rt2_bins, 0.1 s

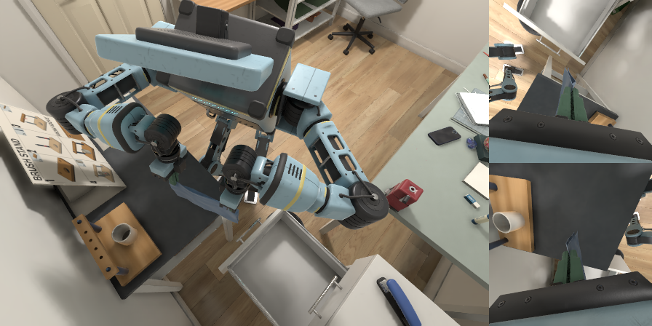R 416 -35 904, 20 0 -98, -98 0 -20, 2. L 415 178 903, 19 0 -98, 98 0 19, 3. Base. Camera 611 279 1567, -46 -18 -87, -41 91 3

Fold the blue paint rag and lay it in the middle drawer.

0 128 128 128 128 128 128 251 128 128 128 128 128 128 244 130 129 141
